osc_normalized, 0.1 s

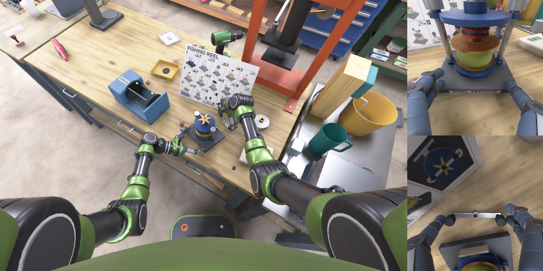R 637 -135 930, -1 0 -100, -85 -52 1, 109, tips 0 -63 146, 12 62 147, -12 64 147. L 527 32 934, 56 -70 -45, -80 -60 -7, 109, tips 0 64 145, 12 -63 147, -12 -63 146. Base. Camera 94 -2 1802, 46 -1 -89, -2 -100 0

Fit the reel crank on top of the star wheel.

[0.000, 0.000, 0.000, 0.000, 0.000, 0.000, -0.62, 0.000, 0.007, 0.001, 0.000, 0.000, 0.000, 0.000, 0.012, 0.000, 0.000, 0.000, 0.000, 0.000, 0.000, 0.000, -0.73, 0.000, 0.000, 0.000, 0.000, 0.000, 0.000, 0.000, 0.000, 0.000, 0.000, 0.000, 0.000]
